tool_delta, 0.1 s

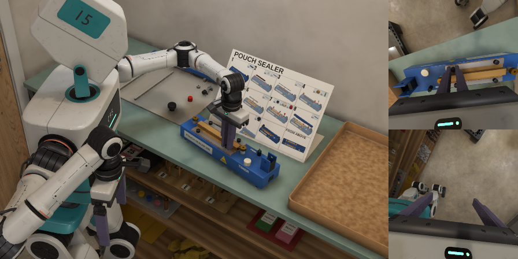R -173 985 839, 0 100 0, -18 0 -98, 128. L 154 1158 1342, 0 100 0, -72 0 70, 14. Base. Camera 1250, 2 63 77, 100 -3 0

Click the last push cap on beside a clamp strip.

L500500508500500500493 B500500500
